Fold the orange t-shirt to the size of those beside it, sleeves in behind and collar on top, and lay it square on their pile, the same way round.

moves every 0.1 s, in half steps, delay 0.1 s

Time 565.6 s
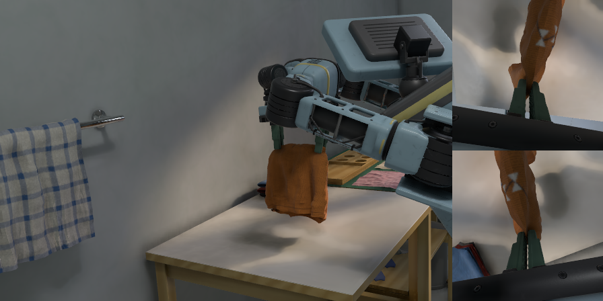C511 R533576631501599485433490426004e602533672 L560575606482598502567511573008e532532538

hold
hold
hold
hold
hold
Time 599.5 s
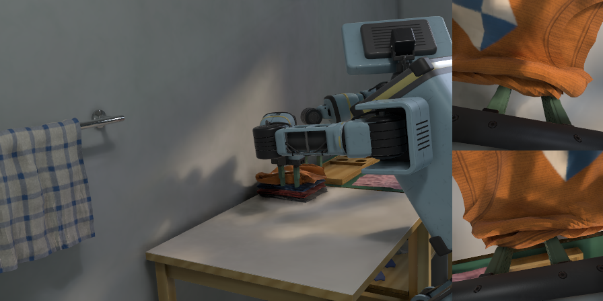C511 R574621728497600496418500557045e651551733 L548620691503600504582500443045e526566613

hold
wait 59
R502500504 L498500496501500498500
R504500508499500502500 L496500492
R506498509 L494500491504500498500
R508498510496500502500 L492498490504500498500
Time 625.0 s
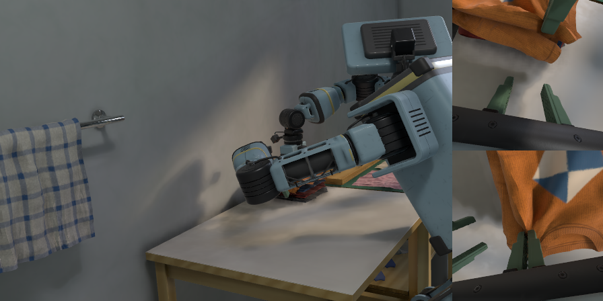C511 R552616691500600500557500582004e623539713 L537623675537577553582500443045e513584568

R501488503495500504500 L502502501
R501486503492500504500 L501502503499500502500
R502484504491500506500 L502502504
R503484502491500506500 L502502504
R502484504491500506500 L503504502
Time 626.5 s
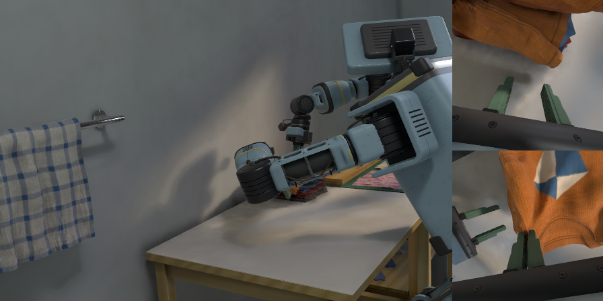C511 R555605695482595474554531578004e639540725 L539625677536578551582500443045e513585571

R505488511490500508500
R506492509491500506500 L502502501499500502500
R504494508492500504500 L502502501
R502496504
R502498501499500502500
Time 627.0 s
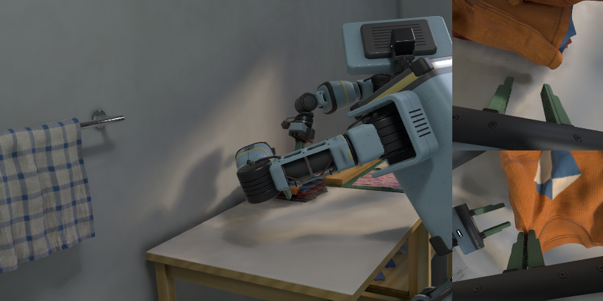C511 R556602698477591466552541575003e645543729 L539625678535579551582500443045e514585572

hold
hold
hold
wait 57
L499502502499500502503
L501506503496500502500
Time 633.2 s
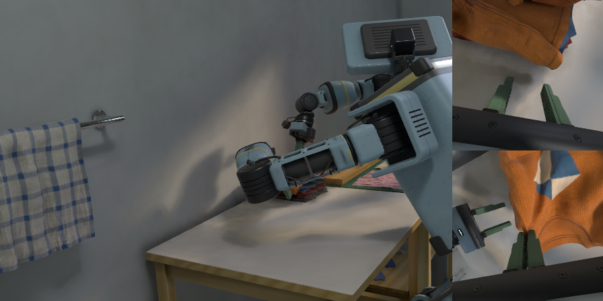C511 R556602698476591465551542575003e645543729 L539626678535579550582500443049e514585572

L501508506492500504500
L500508507491498506500
L501508506490500508505
L503510507490500508500
L503510507490500508500
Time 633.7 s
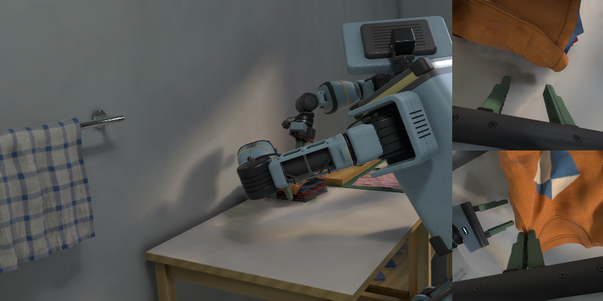C511 R556602698476591465551542575003e645543729 L539628679530585544582500443053e514583578

L502508508491500506500
L501506506490500508500
L503504507490500508500e502482528
L503504507490500508503
L504502508491500506500
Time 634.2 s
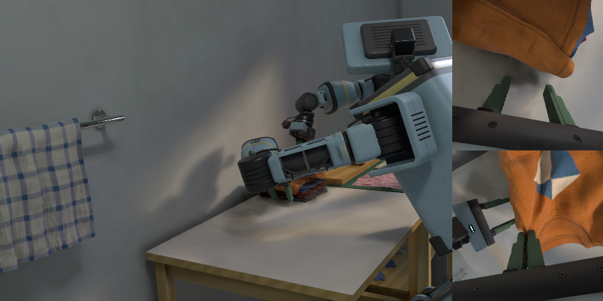C511 R556602698476591465551542575003e645543729 L540629681525590537582500443053e515581583

L506500509492500504500
L506498509494500505500
L506498509495500504500
L504496508
L504496508499500502500
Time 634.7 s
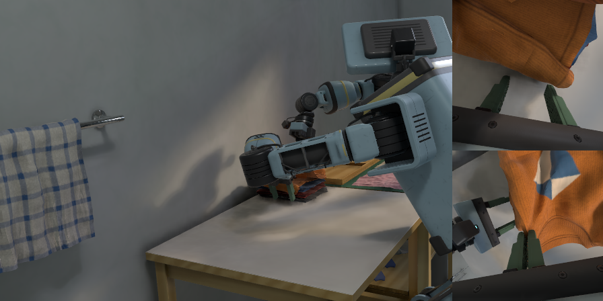C511 R556602698476591465551542575003e645543729 L541629683521593531582500443056e516579589

L504496508499500502500
L506494509497500501500
L507494507497500501500
L507494507
L504494508499500502500
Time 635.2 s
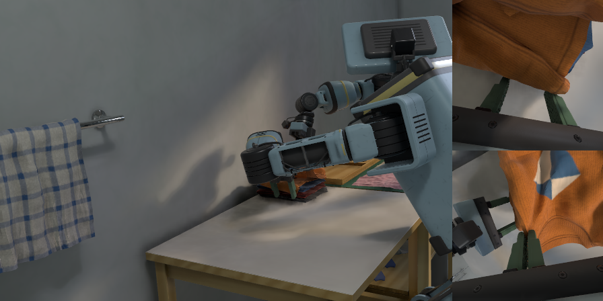C511 R556602698476591465551542575003e645543729 L543628685520593529582500443056e517578593

L504492508
L505492506
L504492505
L503490507500500500497
L503488507501500498496
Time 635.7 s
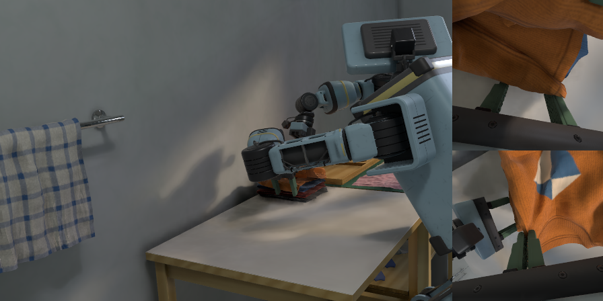C511 R556602698476591465551542575003e645543729 L544626687520594529582500443055e518577595

L502488504
L503490502501500498503
L503490502
L504490505
L504490505503500499500
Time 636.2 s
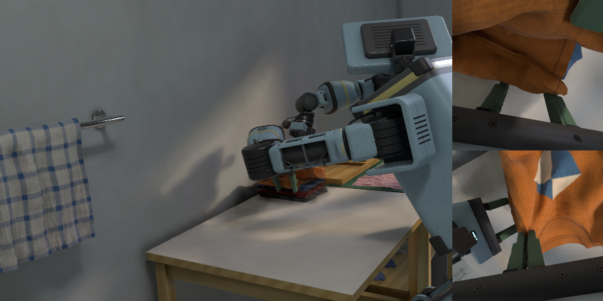C511 R556602698476591465551542575003e645543729 L545623688521593530582500443055e518576596

L504490505504500498500
L502490504505500496500
L501488506505500496500
L503488507507500497500
L505488506508500496500
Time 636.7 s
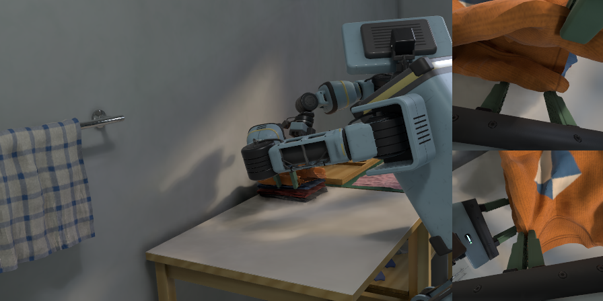C511 R556602698476591465551542575003e645543729 L546620690523591533582500443055e518576595

L505490506509500494500
L504490508509500494500
L506490509509500494500
L508492510510500492500
L508496510510500492500
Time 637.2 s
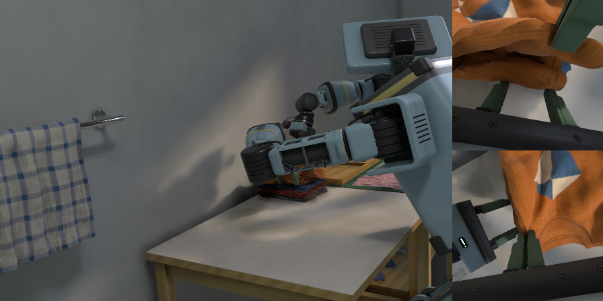C511 R556602698476591465551542575003e645543729 L547617692528586542582500443055e517578593

L508496510510500492500
L508496510509500494500
L508498510509500494500
L508500510508500496500
L507500512506500495500
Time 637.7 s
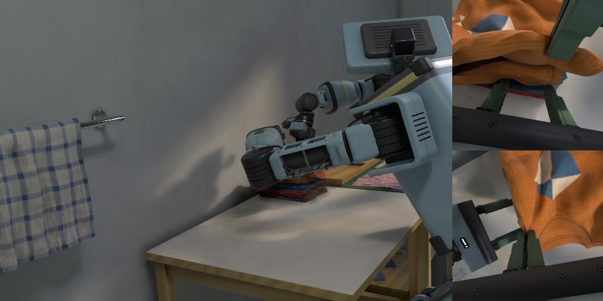C511 R556602698476591465551542575003e645543729 L549616695533581548582500443055e517581592

L508500513506500495500
L507500512508500496500e500504500
L508500510508500496500
L505500506
L503500502
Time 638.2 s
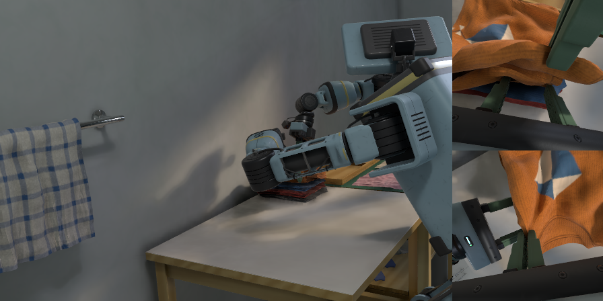C511 R556602698476591465551542575003e645543729 L551616697536577553582500443055e518582592

hold
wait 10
L496500495501500498500
L494502491
L492504487501500498500
L490504486503500499500
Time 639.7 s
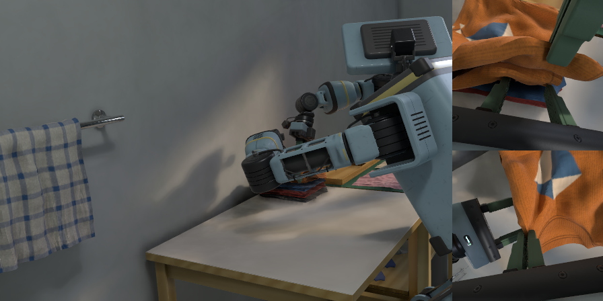C511 R556602698476591465551542575003e645543729 L550617696537576553582500443055e517583590

L490506486503500499500
L490508483502500497500
L488510482502500497500
L488510482
L488512482504500498500
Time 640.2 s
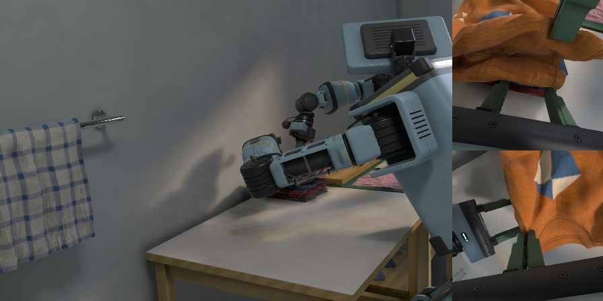C511 R556602698476591465551542575003e646543729 L547619691538574555582500443055e516585584

L488516482
L485518480504500498500
L486518481
L484524477
L484524477
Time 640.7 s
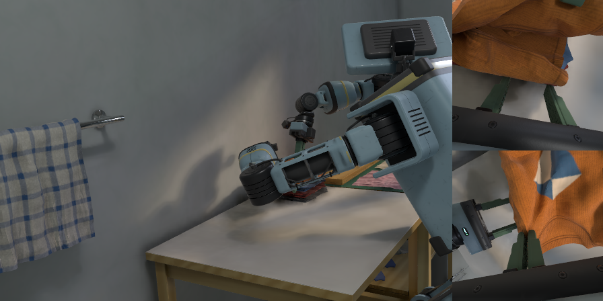C511 R556602698476591465551542575003e646543729 L544623687539572557582500443055e516588578

L485522475
L486516478
L484504481
L482494483497500501500e495488487
L484482489496500502500e492478494
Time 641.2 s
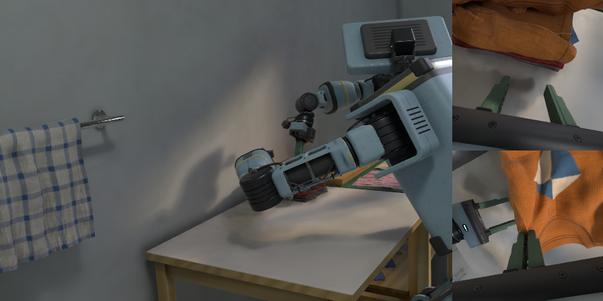C511 R556602698476591465551542575003e646543729 L539627681539572557582500443055e515590572

L485476494495500504500
L489470502495500504500
L493464507495500504500
L497456515495500504500
L499456519492500504500
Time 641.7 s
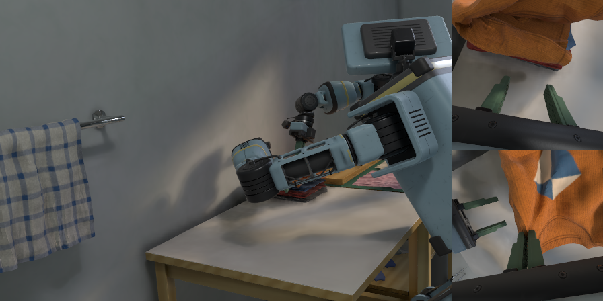C511 R556602698476591465551542575003e645543729 L536619681537576554582500443055e513584573

L504464519492500504500
L505476518495500504500
L506486519496500502500
L508490520496500502500
L508494520498500503500
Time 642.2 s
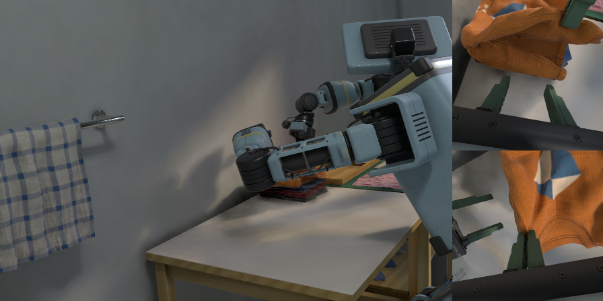C511 R556602698476591465551542575003e645543729 L538611686534580549582500443055e514579583

L508496520498500503500
L509498518496500502500
L509498516
L506498509499500502500
hold
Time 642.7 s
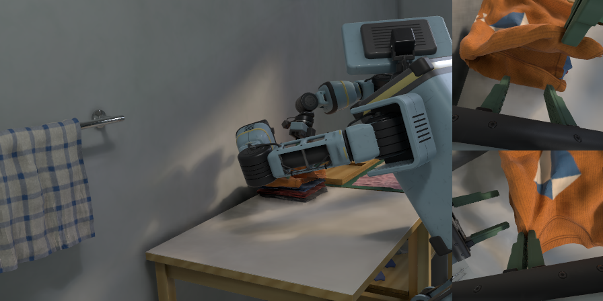C511 R556602698476591465551542575003e645543729 L540610691533582547582500443055e515577588

L500500500
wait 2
L503500499
L507500500501500498503
L510500500
L510500500501500498504
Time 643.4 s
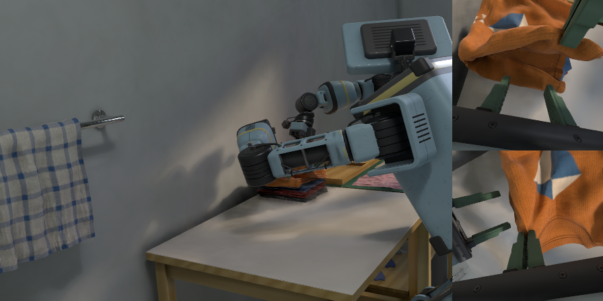C511 R556602698476591465551542575003e645543729 L541610691533582548582500443055e515577588

L510500500
L512500501503500499505
L512500503
L511502505501500498500e500498500
L510502507502500497500e501498503
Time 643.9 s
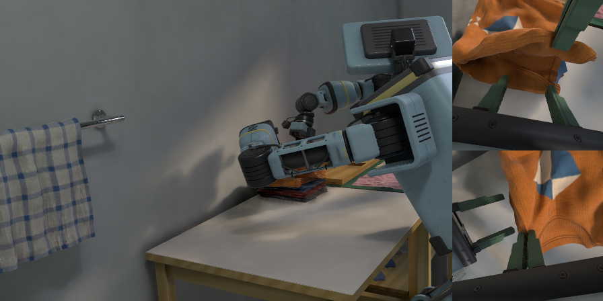C511 R556602698476591465551542575003e645543729 L543610691533581549582500443060e515578588

L509502508504500498500
L509504508504500498500
L507504507504500498500
L507506507505500496500
L506506509
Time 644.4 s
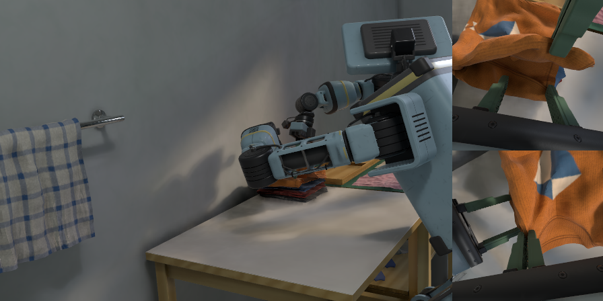C511 R556602698476591465551542575003e645543729 L546611693535578551582500443060e516579588

L506506509504500498500
L506504509504500498500
L505506506
L504506508504500498500
L506508509
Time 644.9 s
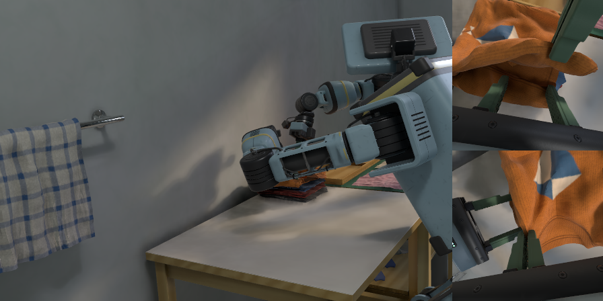C511 R556602698476591465551542575003e645543729 L548613695537576554582500443060e517582589

L506508509502500497500
L506506509
L504504508503500499500
L507506507503500499500
L507506507504500498500
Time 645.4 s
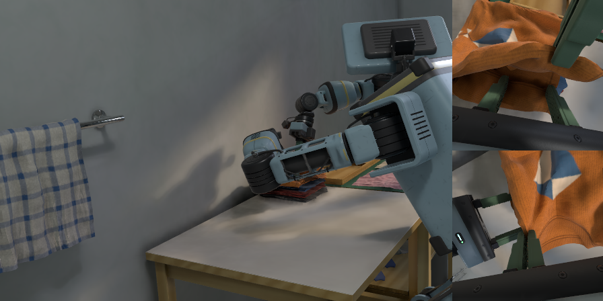C511 R556602698476591465551542575003e645543729 L549614697538574556582500443060e517583590

L506506509
L504506508
L504508508501500498500
L504508508
L506506509503500499500
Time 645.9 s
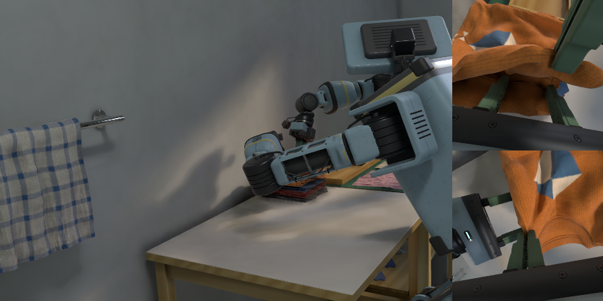C511 R556602698476591465551542575003e645543729 L551617700540572557582500443060e519585592

L507506507503500499500
L505506506
L502504504501500498500
hold
hold
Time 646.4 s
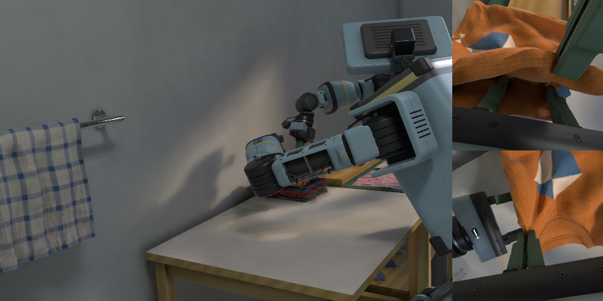C511 R556602698476591465551542575003e645543729 L552618701540571558582500443060e519586593

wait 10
L502500501
hold
hold
hold
L500496500
L500490500
L498486499503500499500
L497486498
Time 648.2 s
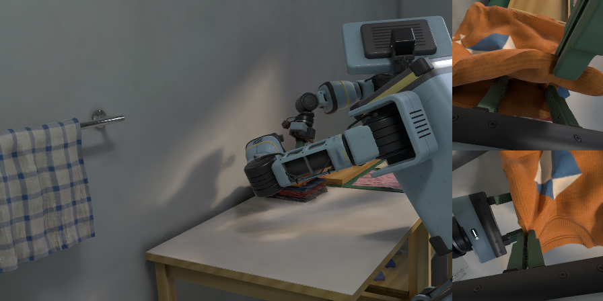C511 R556602698476591465551542575003e645543729 L552617701540571558582500443060e519586593

L496486495501500498500
L496484495
L496484492
L492484490
L492486487
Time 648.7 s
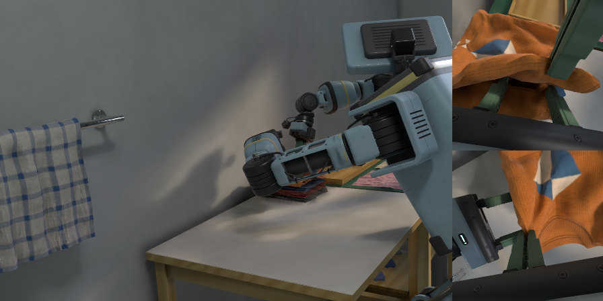C511 R556602698476591465551542575003e645543729 L551613700541570559582500443060e518585591

L492490487499500502500
L492494487
L489496488496500502500e492486490
L491498489
L492498490497500501500
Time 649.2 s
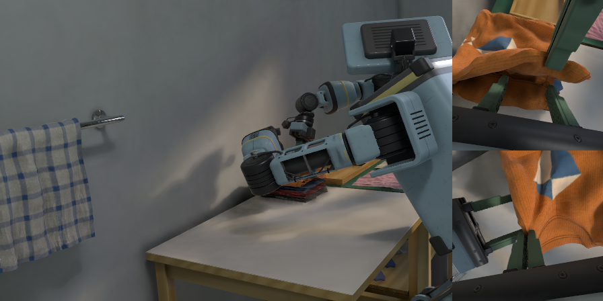C511 R556602698476591465551542575003e645543729 L548610697540571558582500443060e517583588

hold
L499498497
hold
hold
hold
L499504502499500502500
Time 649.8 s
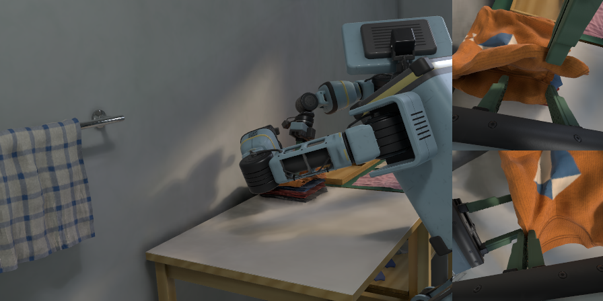C511 R556602698476591465551542575003e645543729 L548610695540572557582500443060e516582587

L499506502499500502504
L499508504499500502500
L499510504499500502500
L501512503496500502500
L501512503
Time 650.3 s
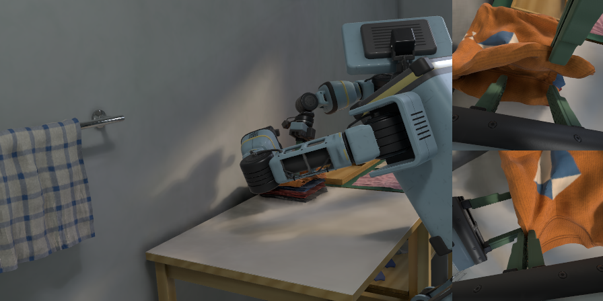C511 R556602698476591465551542575003e645543729 L547612696539573556582500443064e517582589

L501510506
L501510506499500502500
L502510504
L504510505
L505510506
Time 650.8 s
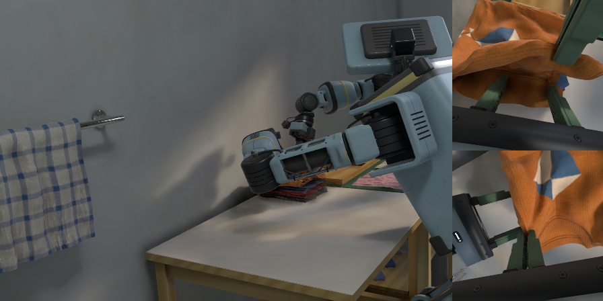C511 R556602698476591465551542575003e645543729 L548615697538574555582500443064e517583590

L505508506
L504508505
L502510504
L502512504
L502512504
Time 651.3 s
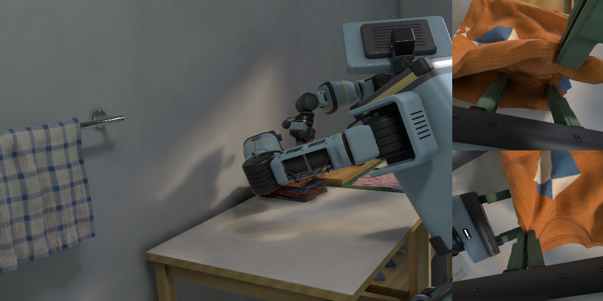C511 R556602698476591465551542575003e645543729 L549617699538574555582500443064e518584591

L504510505
L502508504
L503508502
L502508501
hold
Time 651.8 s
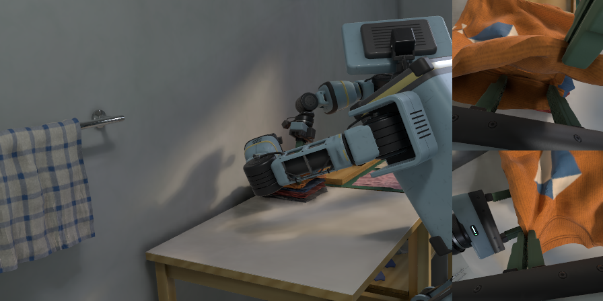C511 R556602698476591465551542575003e645543729 L550620699538574555582500443064e519586592

hold
hold
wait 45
L502498501
L502494501
L500490500
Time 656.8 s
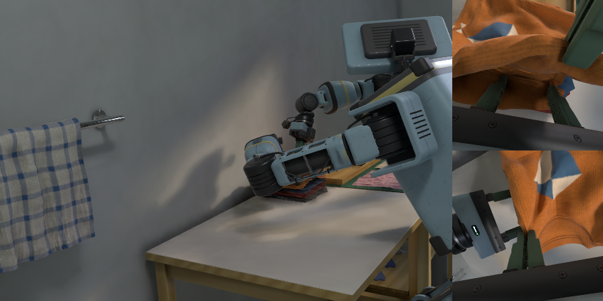C511 R556602698476591465551542575003e645543729 L550620699538574555582500443064e519586592

L498488499501500498500
L498486499
L498486499
L498486499
L498486496501500498500
